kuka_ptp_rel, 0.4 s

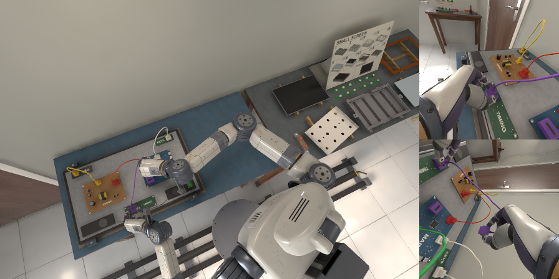R joints 83 -1 -81 89 29 -72 11, 595 175 231, 69 -22 -69, 37 92 8, 10, tips 15 30 124, 15 66 125, 7 45 62, -10 43 56, -22 42 51. L joints -5 43 -4 126 2 -74 109, 519 368 70, 64 -25 -73, -38 -93 -1, 9, tips 17 -30 124, 16 -64 125, 7 -45 63, -10 -43 56, -22 -42 51. Torso joints 661. Base. Camera 256 198 1166, 23 -28 -93, -70 -71 4

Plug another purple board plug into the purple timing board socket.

R: PTP_REL {A1 0.00, A2 -0.07, A3 0.00, A4 -0.19, A5 0.06, A6 0.09, A7 -0.08}
R: GRIP(0.0)
L: PTP_REL {A1 -0.27, A2 -0.39, A3 -0.25, A4 -0.57, A5 -0.58, A6 0.71, A7 0.10}
L: GRIP(0.0)
